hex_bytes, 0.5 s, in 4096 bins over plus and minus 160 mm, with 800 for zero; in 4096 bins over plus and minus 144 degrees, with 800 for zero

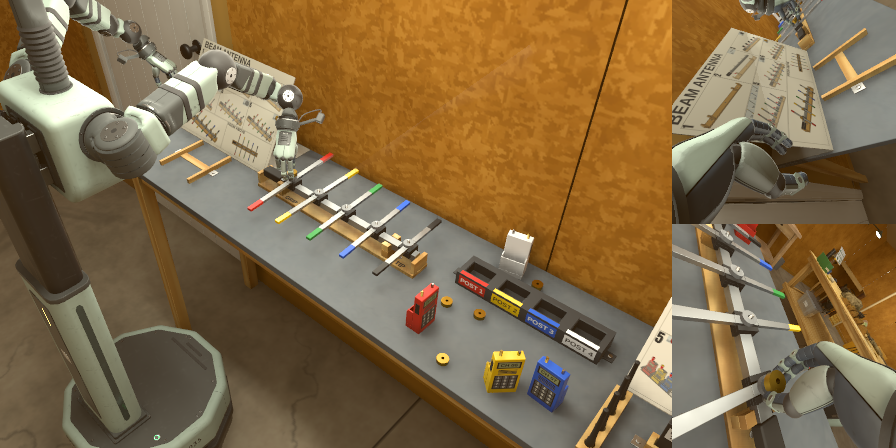R -140 941 1324, 1 100 0, -18 0 -98, 19, tips 13 22 104, 20 55 105, 5 53 105, -8 35 49. L -560 901 1750, 0 100 0, -98 0 22, 35, tips 13 -16 104, 20 -63 105, 6 -64 106, -8 -34 56. Base. Camera 1031, -1 65 76, 100 2 0

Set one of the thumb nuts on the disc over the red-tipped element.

7F97FD7FA7FB80486EB217F179680F80384E80D800828801800800800800800800800800800907800800800800800800800800800800800800800800800
